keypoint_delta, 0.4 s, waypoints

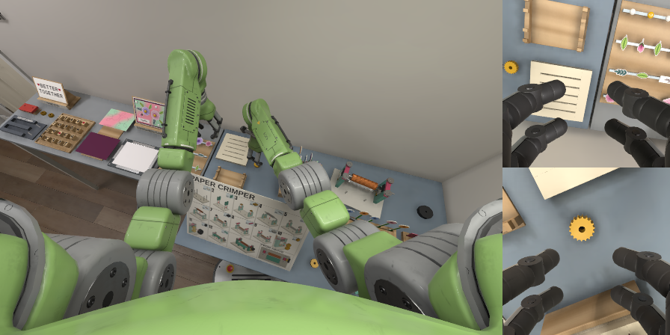R 43 763 458, 10 99 -5, 60 -2 80, 43, tips 19 -29 146, 18 30 146, -18 29 147, -18 -29 147. L -158 591 460, 0 100 0, -99 0 15, 34, tips 19 25 147, 18 -25 147, -18 -24 146, -18 25 147. Base. Head 0 62. Camera 856, 0 88 47, 100 0 0

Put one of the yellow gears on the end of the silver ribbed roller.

R502577499502499496492502503t500500500i500500500m500500500r500500500 L500500500505500499496500500t500500500i500500500m500500500r500499500 B500500500
